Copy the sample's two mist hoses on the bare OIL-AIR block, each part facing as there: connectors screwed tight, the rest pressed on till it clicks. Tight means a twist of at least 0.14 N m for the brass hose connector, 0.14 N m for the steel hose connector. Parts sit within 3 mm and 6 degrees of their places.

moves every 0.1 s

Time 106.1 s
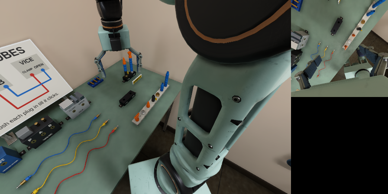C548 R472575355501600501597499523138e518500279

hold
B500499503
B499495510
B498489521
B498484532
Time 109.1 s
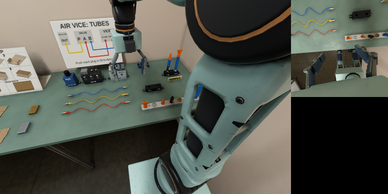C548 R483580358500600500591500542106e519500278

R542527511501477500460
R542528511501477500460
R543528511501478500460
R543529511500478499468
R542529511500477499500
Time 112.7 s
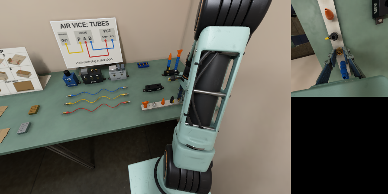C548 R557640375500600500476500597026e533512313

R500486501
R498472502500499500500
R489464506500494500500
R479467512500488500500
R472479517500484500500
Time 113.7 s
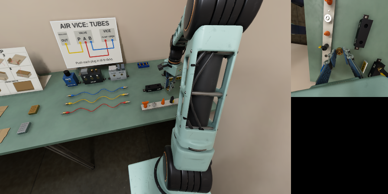C548 R535626388500600499438501578026e527511313

R467500520501481500500
R467500520500481500500
R468501519500482501500
R468501520501482501500
R468501519501482501500
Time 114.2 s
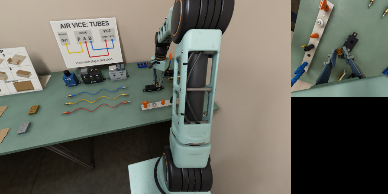C548 R517626399500600500415500552026e523516320

R468502519500482500500
R475507515500485500500
R482512511501490500500
R491509506501495501500
hold
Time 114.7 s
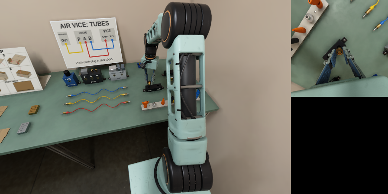C548 R505630406500600500405500531026e520522328

hold
hold
R500506496e495499499
R500512493e495499499
R499512495e498501500
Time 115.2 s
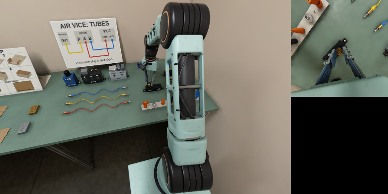C548 R505632405500600500405500531026e519522327

R500509498
R501507500
R501505500
hold
hold
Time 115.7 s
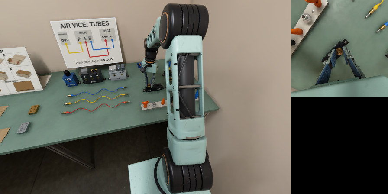C548 R505635405500600500405500531026e519523328

R501503500500522500500
R501503500500544500500
R501503500500554499500
R501503500499554500500
R501502500499555500500
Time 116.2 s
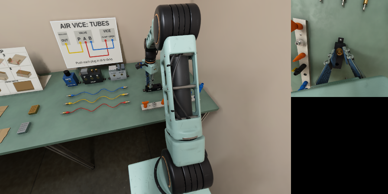C548 R505635405499600500448499585026e514523328

R501502500499555499500
R501502500499555499500
R501502500499554499500e482503499
R501502499499554500500
R501502499499554500500
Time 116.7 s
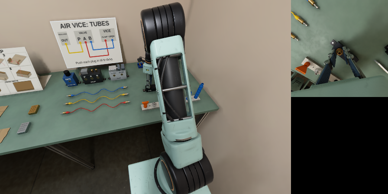C548 R505635405500600501535499594026e507523326

R501502499498555500500
R501502499498555500500
R501502499498554500500e482507500
R501502499499555500500
R500501499499555500500
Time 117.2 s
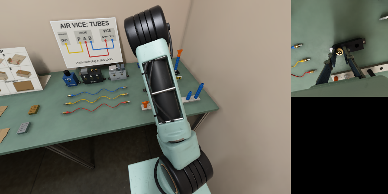C548 R505635405500600501599500511026e498525325

R500501499499554500500
R500501500499554501500
R500501500499553501500
R500501500499554500500e482509500
R500501500500554500500
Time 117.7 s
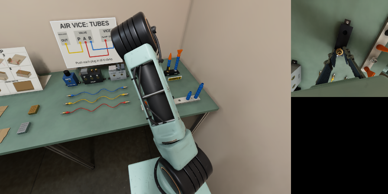C548 R505635405500600500562500422026e490529325

R500501500500553500500
R500501500499554500500
R500501500499554500500e483512500
R500501500499553500500
R499501501499553500500
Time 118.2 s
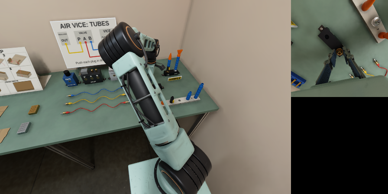C548 R506636404500600501468500405026e482534325

R499500501499554500500
R500500501499554500500e485515502
R500500501499553501500
R500500501499553501500
R500500502499550501500
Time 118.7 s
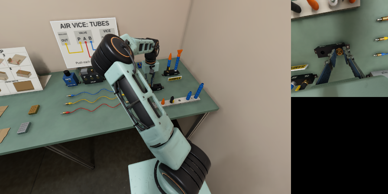C548 R506636404500600500403500476026e474541325

R500500502499532500500
hold
hold
R500500502501500500500
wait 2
R500500500500500500500
hold
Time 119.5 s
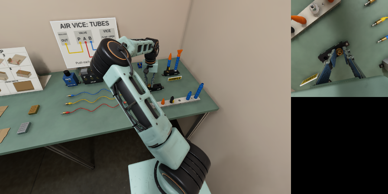C548 R505636404500600499400500505026e473543325

hold
hold
R500500500500500500511
hold
hold
hold
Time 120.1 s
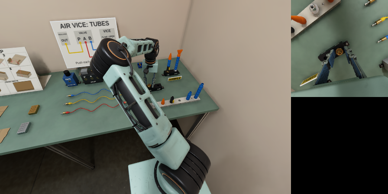C548 R505636404500600500400500505037e473543325

R500500500500498500500
R500500501501480500500
R500500501501459500500
R501500501500447500500
R500500500500445500500e513489500
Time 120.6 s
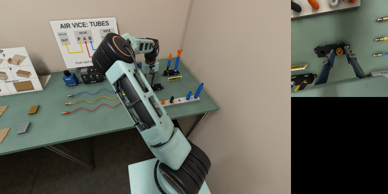C548 R505636404500600500406500466037e477539325

R500500500501444500500
R500499499501444500500
R501499500501445500500
R500500500500445500500
R500500500500445500500e513491501
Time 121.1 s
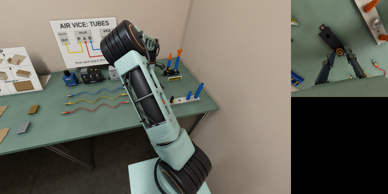C548 R505635404500600500493500400037e485532325

R500500500501445500500
R500500500501445500500
R500500500500444500500
R500500500500445500500
R500500500500445500500
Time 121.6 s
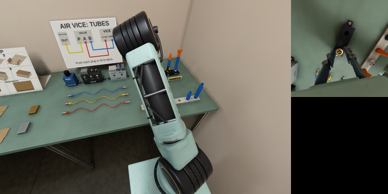C548 R505636405500600500582500443037e493528326

R500500499501445500500e513494500
R500500500501445500500
R500500500500445500500
R500500500500445500500
R500499500500445500500
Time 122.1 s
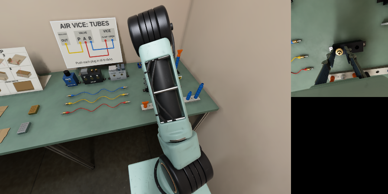C548 R505636405500600500591500541037e501525326

R500499499500444500500
R500500500500444500500
R500500500500445500500e512498501
R500500500501445500500
R500500500500445501500
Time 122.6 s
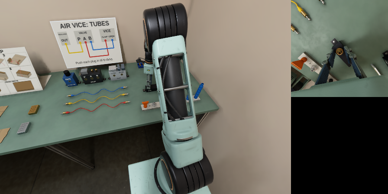C548 R505636405500600500510500599037e509523327

R500500500500445501500
R500501500500445500500
R500500499501444500500
R500500500500444500500e512500501
R500500500500445500500
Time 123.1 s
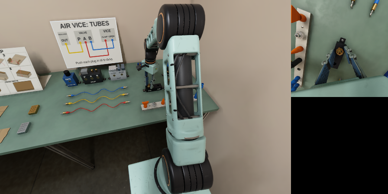C548 R505635405500600500420500559037e517523328

R500500500500446500500
R501500500500456500500
R500500500500467501500e514501502
R499501500500473501500e519502503
R500501499500475500500e533507507
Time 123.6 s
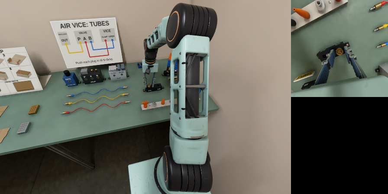C548 R505635405500600500400500492037e525524329

R500501499500480500500e539511508
R501499501500490500500
R500499500500497500500
hold
R500500500500500500462
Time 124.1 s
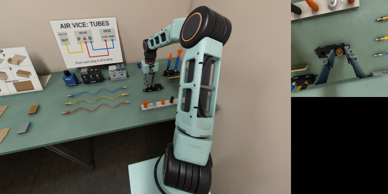C548 R505635405500600500405500469037e535526331

hold
hold
hold
hold
hold
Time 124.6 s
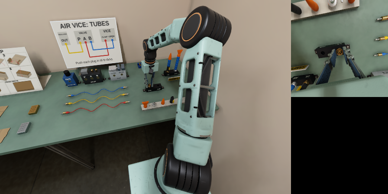C548 R505635405500600500405500469026e535526331

R500501500500509500500e506502501
R500501500500530500500
R500501500500548500500
R500501500500555500500
R501501500500556500500
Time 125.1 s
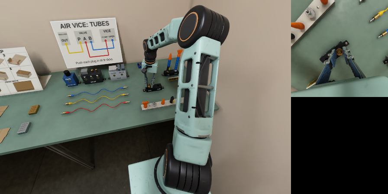C548 R505636405500600500404500528026e532525331

R501501500500556500500
R501501500500555500500
R501501500500555500500
R501501500500555499500
R502501500500556499500
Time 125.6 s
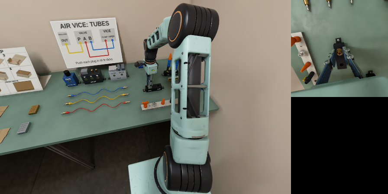C548 R505636405500600500465500594026e524523329

R502501499500556500500
R502501499499556500500
R502501499499556499500
R502500499499556499500
R501500499499556500500
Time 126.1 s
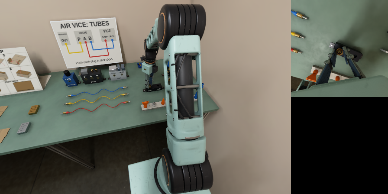C548 R505636405500600501571500570026e517523328

R501500498499556500500
R501501498499555500500
R501501498499555500500
R501501498498555500500
R500501498499555501500
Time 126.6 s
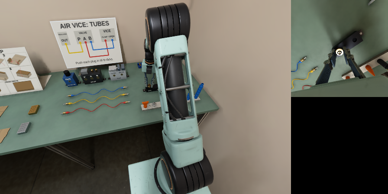C548 R505636405500600501597500474026e509523327

R500500498499555500500
R500501498499556500500
R500501499499556500500
R499501499499555500500
R499501499499555500500
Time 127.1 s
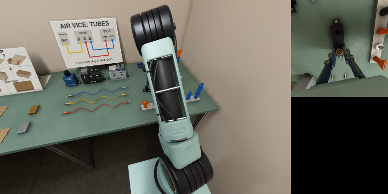C548 R506636405500600500527500404026e501525326

R499501499499556500500
R499501500499556500500
R499501500499556500500
R499501501499555500500
R499501501499555500500
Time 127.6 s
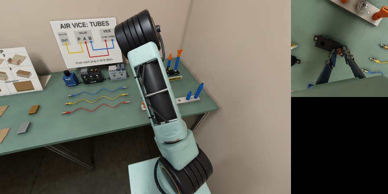C548 R506636404500600500431501428026e493528326

R499501501499555501500e480512500
R499501501500556501500
R499500502500547500500
R500500502500526500500
hold
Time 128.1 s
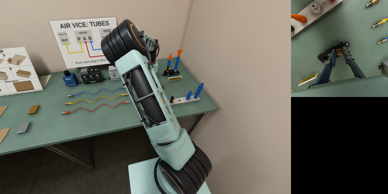C548 R505636404500600500400500504026e485532325

hold
R500500502500499500511
hold
hold
hold
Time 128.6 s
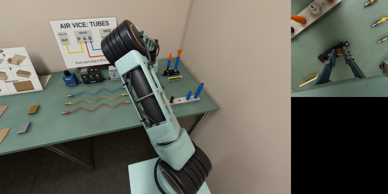C548 R505636404500600500400500505026e484532325

hold
hold
R500500500500498500500
R500500500500481500500
R500500500501460500500
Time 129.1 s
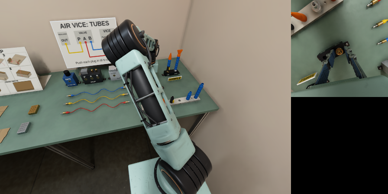C548 R505636405500600500400500493037e486532325

R501500500501448500500
R501500499500445500500
R500500500500444500500
R500500500500444500500
R500500500501445500500
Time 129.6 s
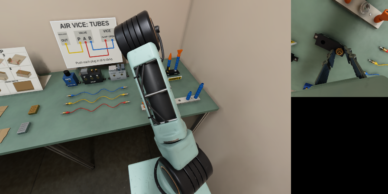C548 R505636405500600500453500412037e494527326

R500500500501445500500
R500499500500444500500
R500500499500444500500
R500500500500445501500
R500500500500445500500
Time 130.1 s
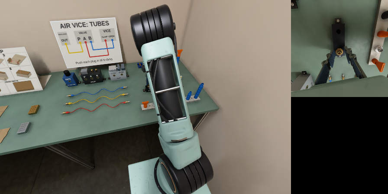C548 R505636404500600500543500410037e503524326

R500500500500445500500
R500500500500445500500
R501499500500445500500
R500500500500445500500
R500500500500445501500
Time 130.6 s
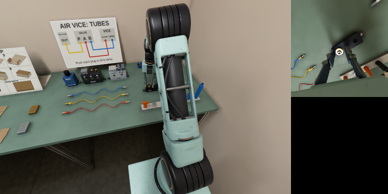C548 R505636405500600500600500501037e511523327

R500500500500444501500
R500500500500445500500
R500500499500444500500
R500500499500444500500
R500500500500445500500
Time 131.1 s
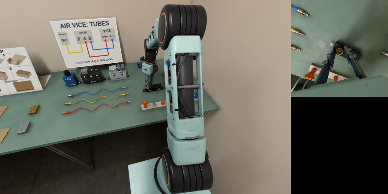C548 R506636405500600500550500587037e519523328

R500501500500445500500
R500501500500444501500
R500500500500445501500
R500500500500445500500
R500500500500445500500
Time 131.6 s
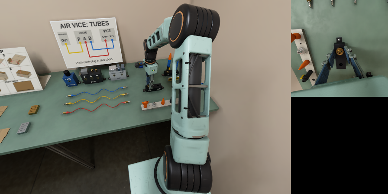C548 R505636405500600500450500587037e527524330

R500500500500445501500
R500500500500444501500
R500500500500444500500
R500500500500445500500
R500500499500446501500
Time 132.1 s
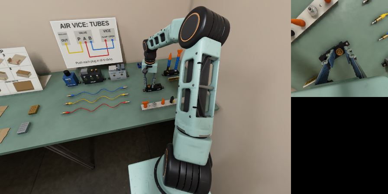C548 R505636405501600500400501501037e535527332

R500500499500464501500
R500500500500485500500
R499500500500497500500
R500500500500500500462
hold
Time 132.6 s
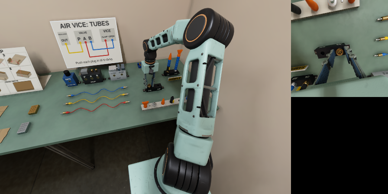C548 R505636405500600500405500469036e538528332

hold
hold
hold
hold
R500500501500502500500
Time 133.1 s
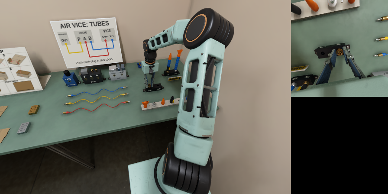C548 R505636404500600500405500469026e538528332

R500501501500519500500
R500501501500540500500
R500501501500552500500
R501501501500556500500
R501501501500556499500
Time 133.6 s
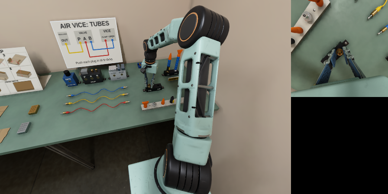C548 R505636405500600500407500537026e533526331

R501501501500556499500
R502501501500555499500
R502501500500555499500
R502501500500555499500
R502500500499555499500
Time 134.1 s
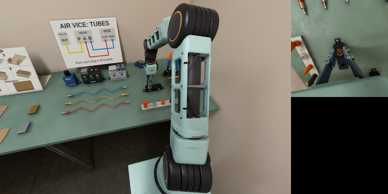C548 R505636405499600500484500599026e525524329

R503500499499555499500
R503501499499556499500
R502501499499555499500
R502501498499555500500
R502500498499555500500
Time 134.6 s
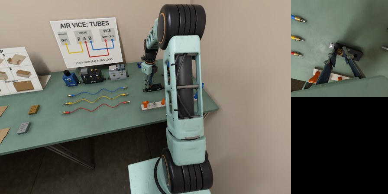C548 R505636405500600501576500565026e517523328

R502500498498556500500
R501500498498556500500
R501501497499556500500
R501501497499555500500
R500501498499555500500
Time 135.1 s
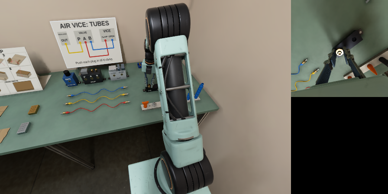C548 R506636405500600501595500469026e509523327

R500501498499555501500
R499501498499556501500
R499501498499556501500
R499501498499555500500
R498501499499554500500
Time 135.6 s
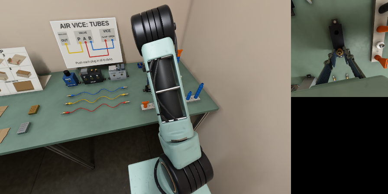C548 R506636405500600500522500402026e501525326

R498501499499555500500
R498501500499555500500
R498501500499554501500
R498500501499548501500
R498500501499542500500
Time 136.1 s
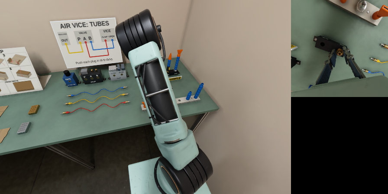C548 R506636404500600500437500422026e493527326

R499500502499538500500
R499500502500536501500
R499500502500525501500
R499500502500511500500
R500500501
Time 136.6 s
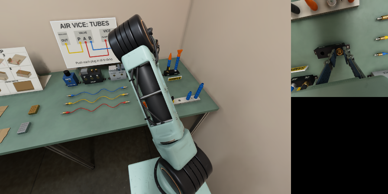C548 R505636404500600500405500469026e489530326

hold
R500500501501501500511
hold
hold
hold
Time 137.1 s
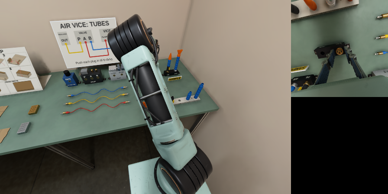C548 R505636405500600500404500470038e489530325

hold
hold
R500489497500492500500
R501480495500484500500
R502480491500474500500
R502487489500465500500
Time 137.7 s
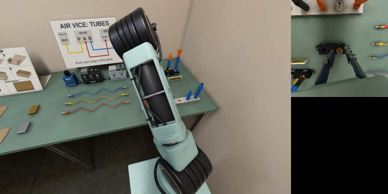C548 R506630403500600501414500450037e492525322

R502493489500462500500
R503497489500462500500
R503498489500461500500
R502498488500461500500
R502498488500461500500
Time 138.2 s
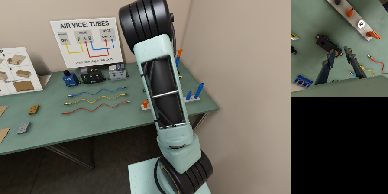C548 R507628397500600501462501407037e499518317

R502499489500461500500
R502499488500461500500
R502498488500461500500
R503498488500461500500
R503499488500461500500
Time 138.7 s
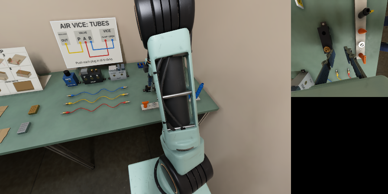C548 R508627390500600501541501409037e506513313

R502499489500462500500
R502498489500462500500
R502498488500462500500
R502499488500461500500
R503499489500461500500
